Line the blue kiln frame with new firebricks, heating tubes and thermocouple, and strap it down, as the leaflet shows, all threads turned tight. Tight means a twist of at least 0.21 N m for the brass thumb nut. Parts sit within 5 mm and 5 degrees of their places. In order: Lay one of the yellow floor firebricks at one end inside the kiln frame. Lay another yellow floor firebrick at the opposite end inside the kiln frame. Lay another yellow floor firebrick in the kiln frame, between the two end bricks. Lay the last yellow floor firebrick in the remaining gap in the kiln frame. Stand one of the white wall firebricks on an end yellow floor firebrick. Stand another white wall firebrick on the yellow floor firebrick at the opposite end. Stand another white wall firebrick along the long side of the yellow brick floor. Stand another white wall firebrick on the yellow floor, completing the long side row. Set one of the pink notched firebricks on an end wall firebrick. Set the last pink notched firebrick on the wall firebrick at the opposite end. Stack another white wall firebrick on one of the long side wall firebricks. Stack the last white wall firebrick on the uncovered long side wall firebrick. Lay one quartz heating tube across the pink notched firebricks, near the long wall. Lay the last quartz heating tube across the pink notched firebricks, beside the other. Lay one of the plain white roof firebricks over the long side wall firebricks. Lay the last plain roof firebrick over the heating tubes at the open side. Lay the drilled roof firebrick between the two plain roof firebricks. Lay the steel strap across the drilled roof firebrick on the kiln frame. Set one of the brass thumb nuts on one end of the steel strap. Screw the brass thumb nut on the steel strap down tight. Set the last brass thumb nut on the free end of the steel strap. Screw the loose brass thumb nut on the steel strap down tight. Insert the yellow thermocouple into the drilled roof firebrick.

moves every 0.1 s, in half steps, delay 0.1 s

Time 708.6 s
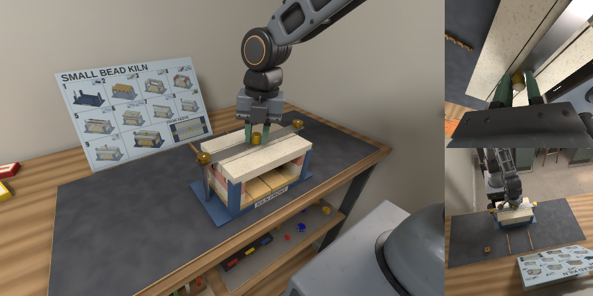C535 R520565354499600500597501476034e570470301

R500492500500500500525
R500472500
R503446499
R507420492
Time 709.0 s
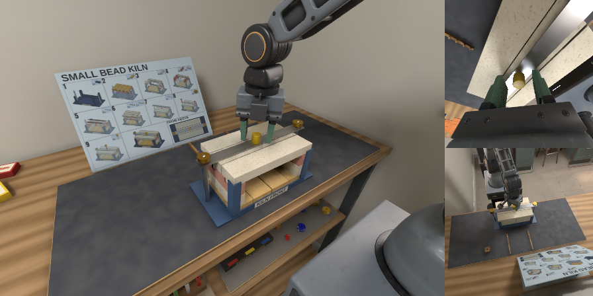C535 R520561354499600500597501476056e572469299

R510406483
R516404472
R518412469
R520432470
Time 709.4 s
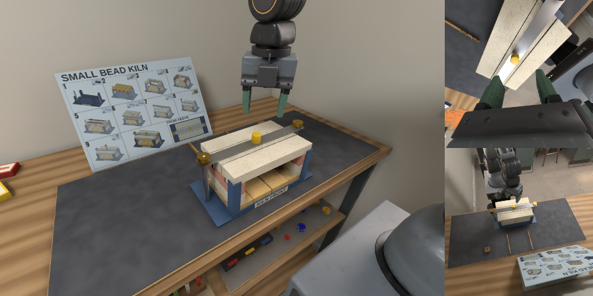C535 R523541349499600501597501476059e581468289

R516458477
R507482488
hold
hold
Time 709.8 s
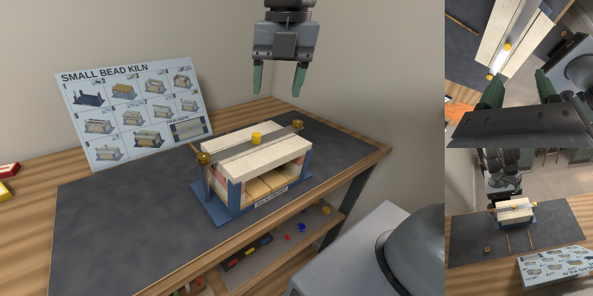C535 R525533345499600500597501476059e584468286

hold
hold
hold
hold
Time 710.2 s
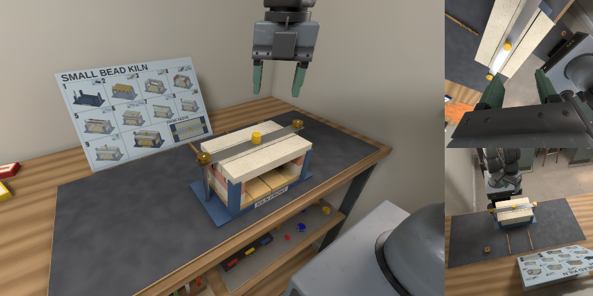C535 R525533345499600500597501476059e584468286

hold
hold
hold
hold
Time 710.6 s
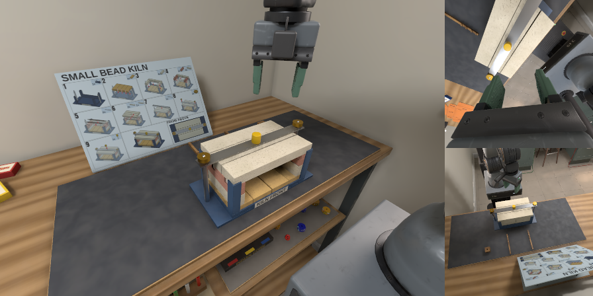C535 R525533345499600500597501476059e584468286

done
